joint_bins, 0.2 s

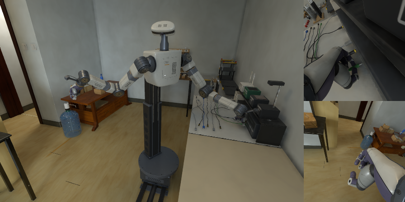R joints -44 15 103 109 8 -106 87, -191 -692 288, 4 -33 -94, -99 -13 0, 11, tips 17 28 106, 17 66 108, 7 43 74, -10 40 66, -21 39 59. L joints 32 18 -15 52 -16 -92 132, 578 455 23, 25 16 -96, 56 -83 0, 0, tips 17 -37 106, 19 -55 109, 7 -46 63, -10 -44 55, -23 -42 50. Torso joints 831. Base. Camera 1029 -828 719, -75 54 -39, 59 81 -1

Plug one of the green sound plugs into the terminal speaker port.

128 128 128 128 128 128 128 31 128 128 128 128 128 128 128 128 128 128 128 128 128 128 128 128 128 128 128 128 128 128 1 128 128 128 128 128 128 128 128 128 128 128 128 128 128 128 128 128 128 128
